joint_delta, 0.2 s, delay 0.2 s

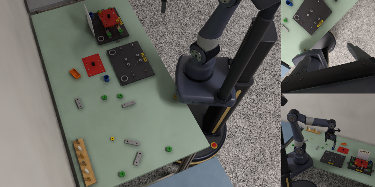R joints 45 -1 94 0 87 -45, 274 -210 1230, 0 0 -100, 0 -100 0, 110. Torso joints 585. Base. Camera 292 837 2134, 5 -49 -87, -100 -9 -1

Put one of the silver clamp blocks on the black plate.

R501499501500500499500 B549488480
